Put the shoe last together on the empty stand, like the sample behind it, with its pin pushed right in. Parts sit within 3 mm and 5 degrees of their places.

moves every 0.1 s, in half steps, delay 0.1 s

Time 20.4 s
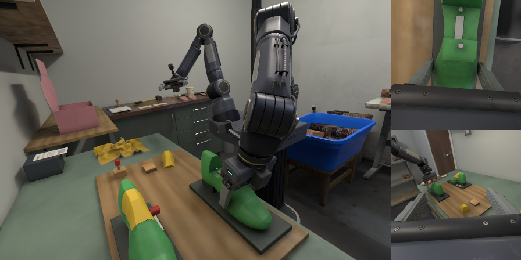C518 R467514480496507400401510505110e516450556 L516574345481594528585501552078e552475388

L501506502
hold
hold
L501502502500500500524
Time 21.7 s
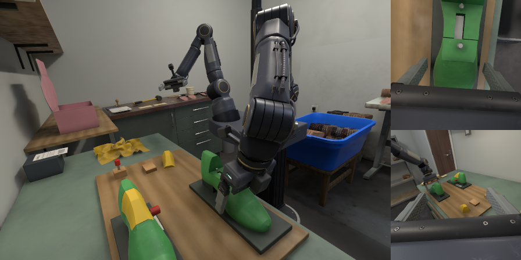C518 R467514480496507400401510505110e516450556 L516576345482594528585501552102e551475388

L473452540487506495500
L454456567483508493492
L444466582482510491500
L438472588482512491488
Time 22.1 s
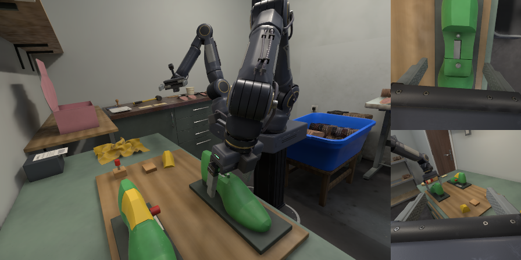C518 R467514480496507400401510505110e516450556 L507566357487597518588503547094e550465400

L438480588483510493500
L437482590483510493496
L437484590483510493500
L435486591484510494496
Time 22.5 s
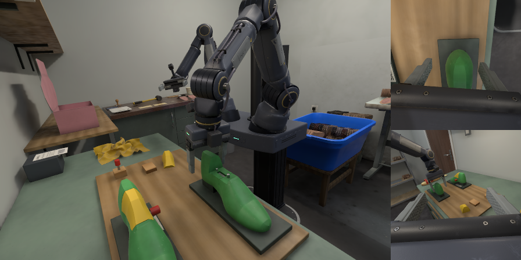C518 R467514480496507400401510505110e516450556 L496563373493599508591503541086e546460415

L435488591484510494500
L436488593483510493497
L437490590483510493500
L437492590483510493496
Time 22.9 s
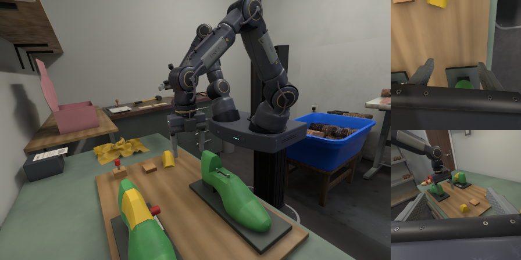C518 R467514480496507400401510505110e516450556 L481561394499600495594503533079e539459430

L436494589481510493500
L435498587480512492496
L436506584478514491500
L444516572478514491500e452544583
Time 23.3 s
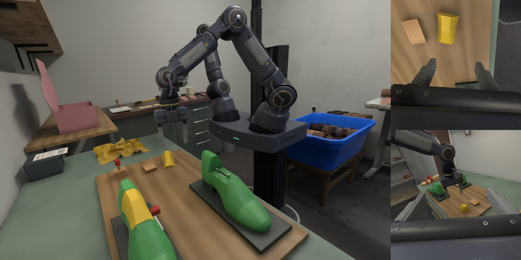C518 R467514480496507400401510505110e516450556 L469560410503598483597502526071e530464446

L463526547480512492500
L482530518484510494500
L497520499
hold
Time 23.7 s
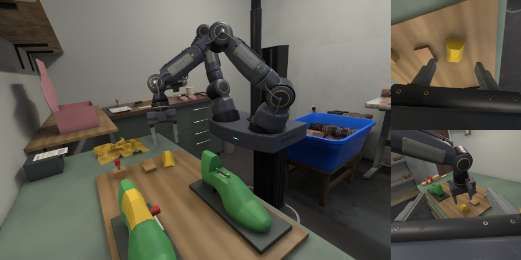C518 R467514480496507400401510505110e516450556 L462566418506595469598500518071e523470456

L502500499500500500500
L502498499
hold
hold
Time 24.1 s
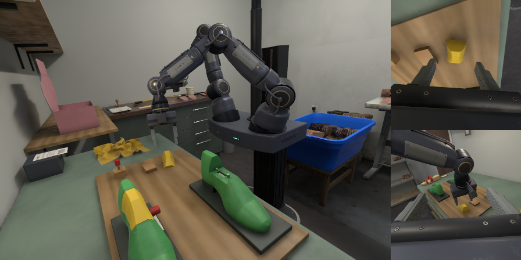C518 R467514480496507400401510505110e516450556 L462566418506595469598499518071e523470456

hold
hold
L504498498
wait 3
L505522491
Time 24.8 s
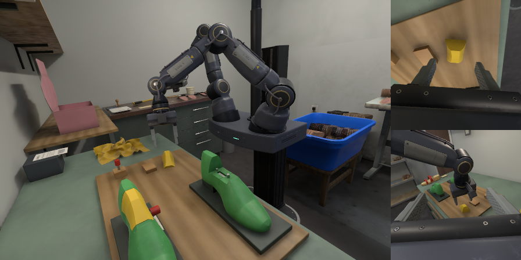C518 R467514480496507400401510505110e516450556 L462566418506595469598499518071e523470456

L506546484498498501500
L507558481
L506554484501500502482
L506542486501500502500
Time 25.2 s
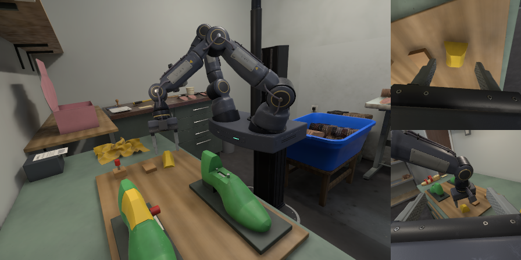C518 R467514480496507400401510505110e516450556 L463575415506595469598500519071e519475455

L506530488
L502514495
hold
L502500499
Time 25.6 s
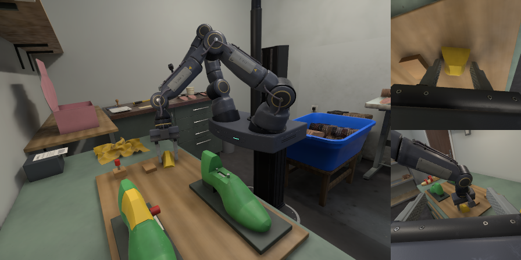C518 R467514480496507400401510505110e516450556 L463580413506595469598500519053e518477454

L504498498500500500475
hold
hold
hold
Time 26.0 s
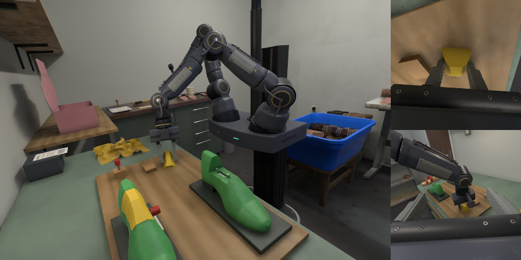C518 R467514480496507400401510505110e516450556 L463580413506595469598500519040e518477454

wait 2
L506472495
L513444485500498500500
L528422466500494500500
L546418449500492500500
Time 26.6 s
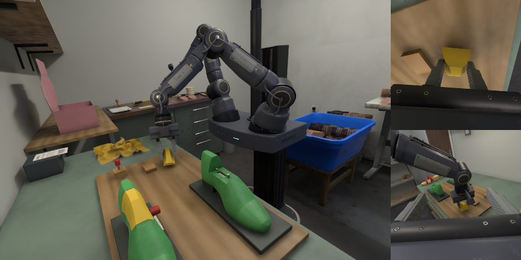C518 R467514480496507400401510505110e516450556 L466571410506595469598500521040e522471453

L557426435500490500500
L560434427500488500500
L565440419500486500500
L567442419500486500500
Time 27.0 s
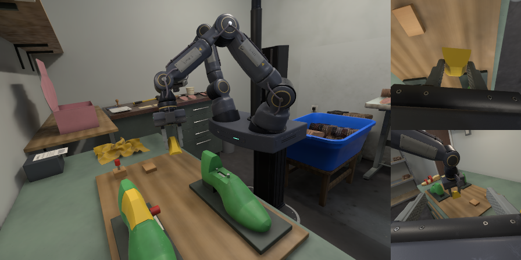C518 R467514480496507400401510505110e516450556 L476559397508595470596500527040e532462445

L569448418499486498500
L569450418499486498500
L570454415500486500500
L570458415500486500500
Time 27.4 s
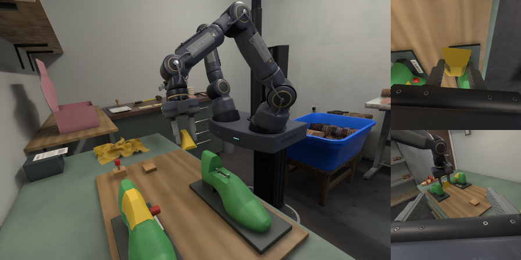C518 R467514480496507400401510505110e516450556 L489548380512595471593500537040e540457437

L574464413500486500500
L572470414497484499500
L569486418497484499500
L564508427500486500500
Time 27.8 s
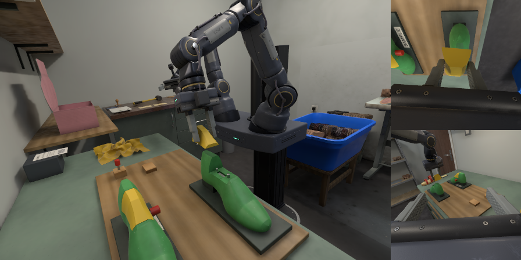C518 R467514480496507400401510505110e516450556 L503541362515595472589500546040e546455429

L546538449500488500500
L527562474500492500500
L507568497
L499554507
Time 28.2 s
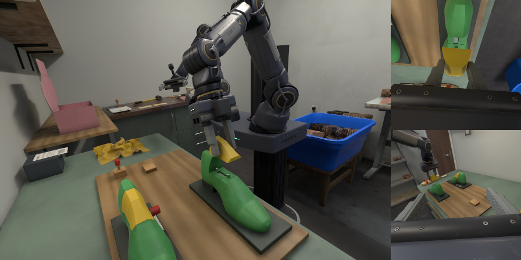C518 R467514480496507400401510505110e516450556 L511550353517595473585499553040e542458424

L498530510
hold
hold
hold
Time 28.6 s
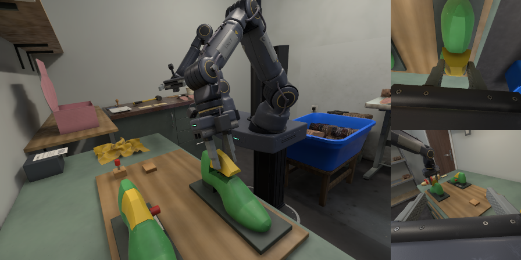C518 R467514480496507400401510505110e516450556 L511556354517595473585500553040e540459424

hold
hold
L501498502
hold
hold
L500500500
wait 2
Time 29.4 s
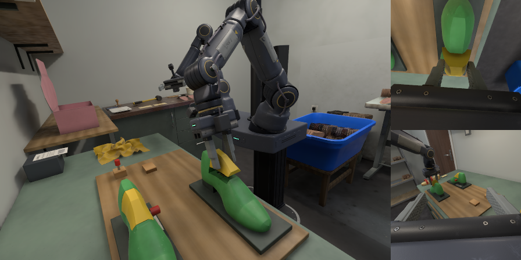C518 R467514480496507400401510505110e516450556 L510556354517595473585500553040e540459424

L499500503
L498504505498498501500
L498506505
L500508504
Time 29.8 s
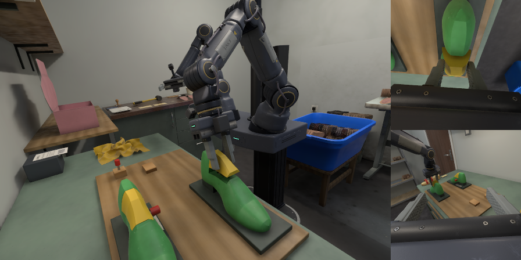C518 R467514480496507400401510505110e516450556 L510557355517595472585500553040e539460424

L499508503
L501508502
L501508502
L503510501
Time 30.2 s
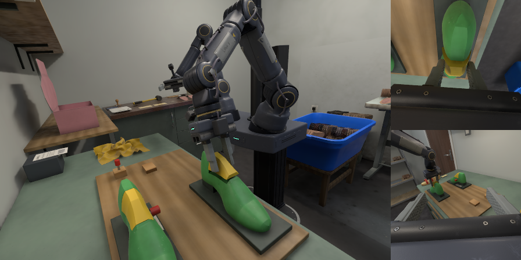C518 R467514480496507400401510505110e516450556 L510559355517595473585500553040e538460424

L503510501
L503508501
L501508502
L500508500
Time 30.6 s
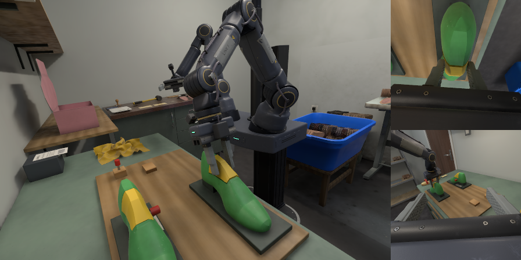C518 R467514480496507400401510505110e516450556 L510561355517595472585500553040e537461424

hold
hold
hold
L502500499
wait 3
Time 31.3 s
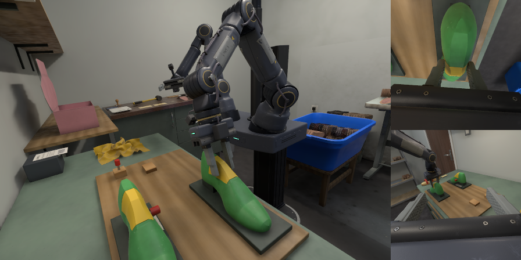C518 R467514480496507400401510505110e516450556 L510561355517595472585500553040e537461424

L503498501
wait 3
L502498499500500500526
hold
hold
L501500502
hold
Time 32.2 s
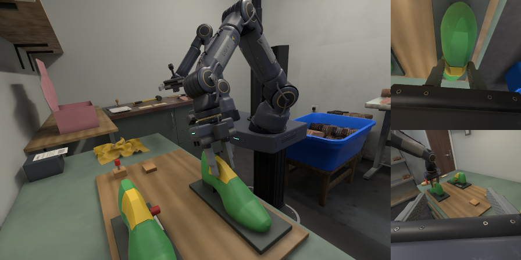C518 R467514480496507400401510505110e516450556 L510561355517595473585500553059e537461424

hold
hold
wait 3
L495474509501500502500
L487450520502498504497
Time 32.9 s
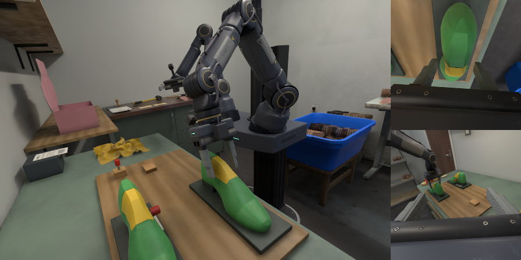C518 R467514480496507400401510505110e516450556 L510561355517595473585500553066e538461424

L466428532505494506500
L447426541509488509500
L424436550511484514500
L412456552512482516495
